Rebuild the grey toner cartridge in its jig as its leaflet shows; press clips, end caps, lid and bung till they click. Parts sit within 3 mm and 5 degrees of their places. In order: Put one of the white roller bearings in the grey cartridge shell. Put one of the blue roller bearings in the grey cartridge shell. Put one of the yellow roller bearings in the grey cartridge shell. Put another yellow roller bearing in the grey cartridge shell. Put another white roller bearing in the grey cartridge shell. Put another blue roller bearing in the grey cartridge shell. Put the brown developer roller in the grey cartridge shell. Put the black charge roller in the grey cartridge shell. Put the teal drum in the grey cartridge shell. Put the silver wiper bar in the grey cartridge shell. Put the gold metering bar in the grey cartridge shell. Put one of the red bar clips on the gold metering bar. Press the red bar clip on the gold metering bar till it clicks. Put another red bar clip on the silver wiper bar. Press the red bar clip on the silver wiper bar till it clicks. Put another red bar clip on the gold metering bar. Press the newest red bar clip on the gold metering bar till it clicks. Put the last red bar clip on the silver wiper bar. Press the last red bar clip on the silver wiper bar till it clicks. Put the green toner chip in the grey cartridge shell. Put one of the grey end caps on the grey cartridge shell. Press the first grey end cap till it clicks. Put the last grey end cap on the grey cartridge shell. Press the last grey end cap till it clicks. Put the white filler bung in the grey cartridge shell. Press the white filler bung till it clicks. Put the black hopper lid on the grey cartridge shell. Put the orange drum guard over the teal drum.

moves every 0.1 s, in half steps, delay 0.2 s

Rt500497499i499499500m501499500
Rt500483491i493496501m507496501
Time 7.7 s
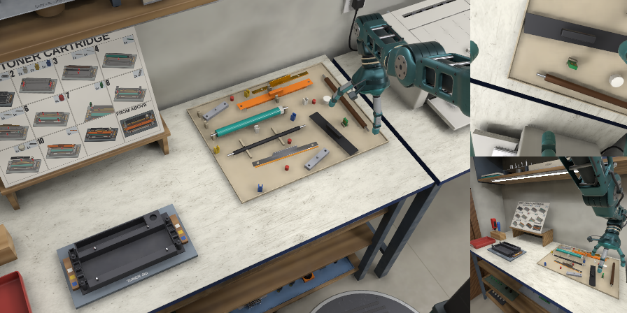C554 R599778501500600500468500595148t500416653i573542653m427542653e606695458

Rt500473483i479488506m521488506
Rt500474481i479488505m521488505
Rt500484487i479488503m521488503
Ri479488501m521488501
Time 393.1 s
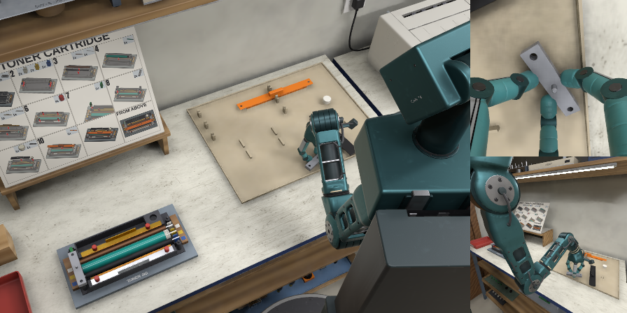C554 R569808480500600500475500403025t500479651i520511653m483510652e577780406

hold
R500486500
R498470499
R490444497500492500500
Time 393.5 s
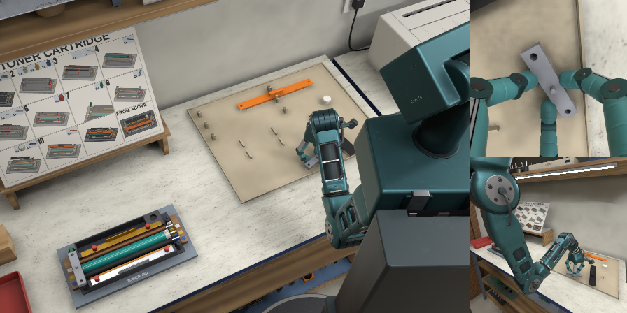C554 R569808480500600500475500403028t500479651i518511652m479512650e577780406

R474428491500482500500
R444430474500470500500
R417444457497460500500
R402462444497458500500
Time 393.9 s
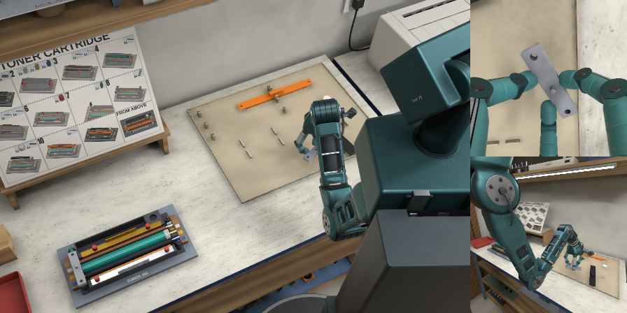C554 R565795479500600501484501401028t500478651i518511652m478512650e575779410

R398480436499460502500
R398492433500460500500
R399498432500460500500
R399500432497460500500
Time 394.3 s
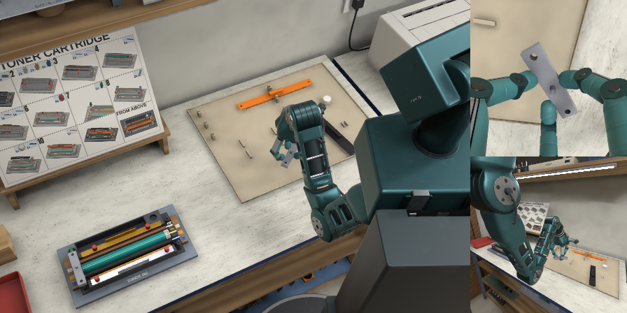C554 R544788467500600501514501401028t500478651i518511652m478512650e569778410

R400500430497460500500
R398502429499462502500
R400502427499462502500
R402500424499462502500
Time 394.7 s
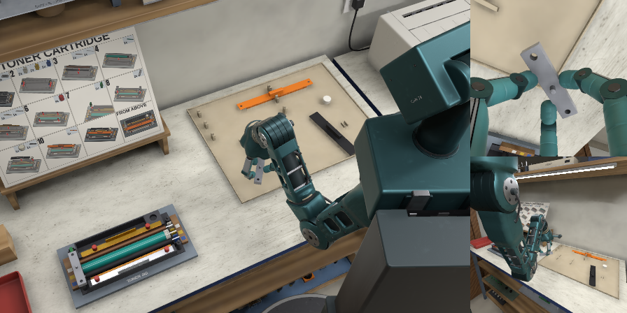C554 R525788455501600501539500408028t500478651i518511652m478513650e562778406

R404500425499464502500
R405502424499466502500
R405500424499468502500
R406500422497470500500
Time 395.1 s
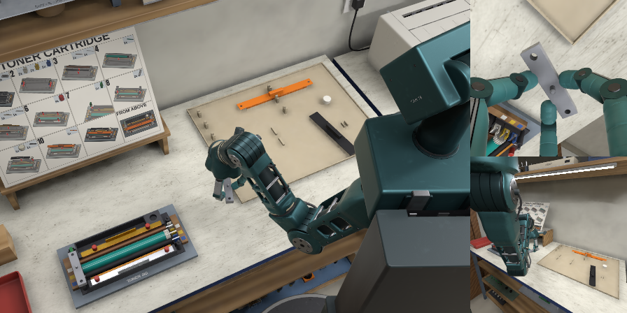C554 R501788438501600501565500424028t500478651i518511652m478513650e554777402

R406502422499472502500
R409506424499478502500
R418510433499484502500
R441520452
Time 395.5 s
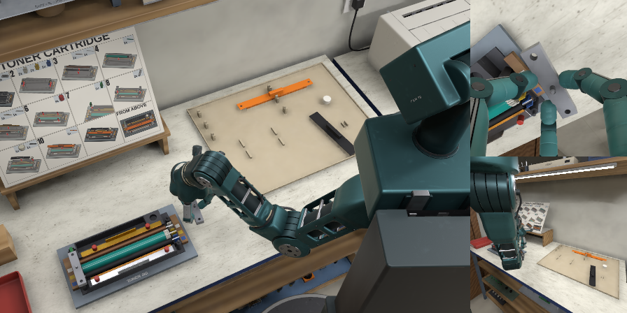C554 R480788421501600501580500440028t500478651i518511652m478513650e544773397

R467528474499496502500
R487520491
hold
hold
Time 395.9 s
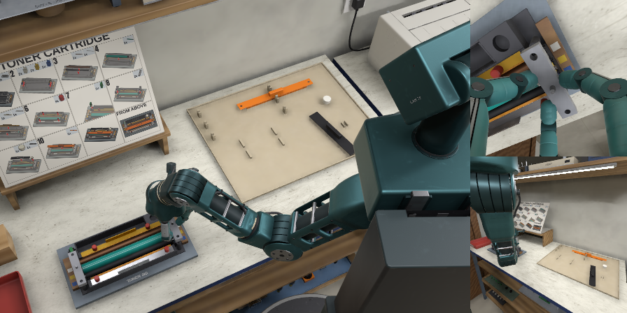C554 R469792413502600500584499445028t500478651i518511652m478513650e538770393

R503506500502496504500
R503512500505492504500
R502514501505494504500
R502512501
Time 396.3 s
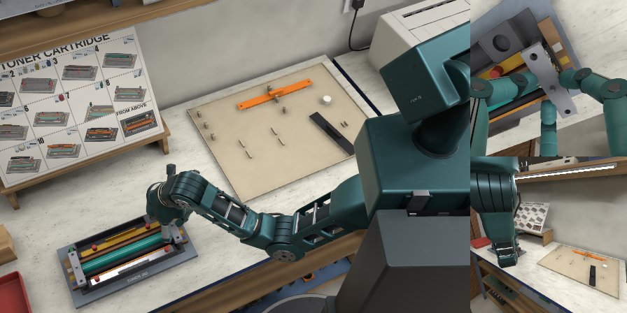C554 R469794413500600501585501447028t500478651i518511652m478513650e539771393

R500510500
R500510500
hold
hold
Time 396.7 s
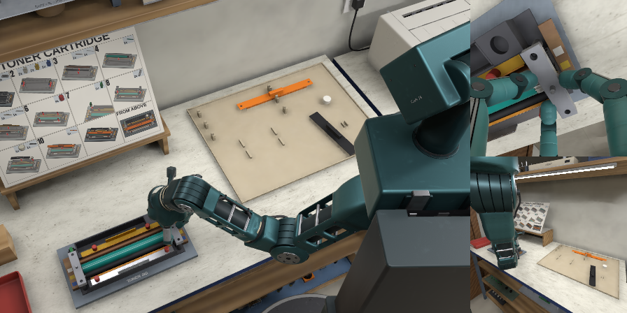C554 R469796413499600503586503448028t500478651i518511652m478513650e541772393

hold
Rt500490500i511506500m494503500
Rt500485500i509505499m492505500
Rt500483499i509505498m490506499
Rt500497500i504503500m497502500
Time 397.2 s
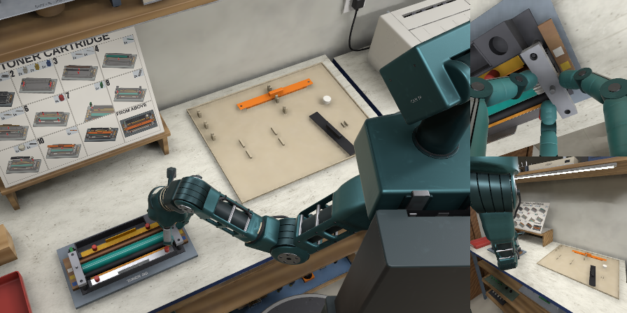C554 R469797413499600503586503448031t500477651i519511652m477513650e542773392

Rt500505501i500500502m502499502
Rt500508501m505497502
Rt500505501i498499501m504498502
hold
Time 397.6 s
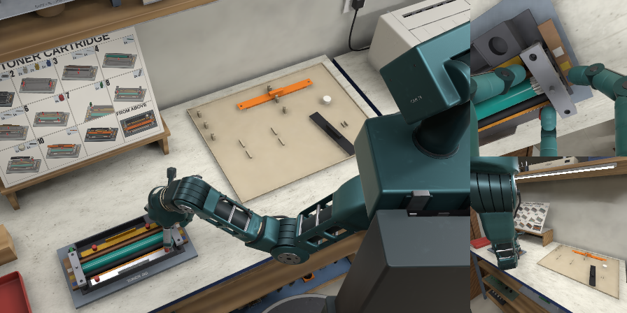C554 R469797413499600503586503448051t500464651i528516651m470517650e542773392

hold
hold
hold
R500484500
R503470502
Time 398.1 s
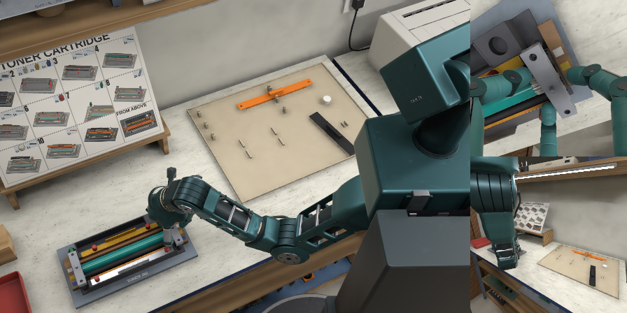C554 R469797413499600503586503448042t500471653i526515653m474515652e542773392

R516476509
R528490516
R522500514
R510504507
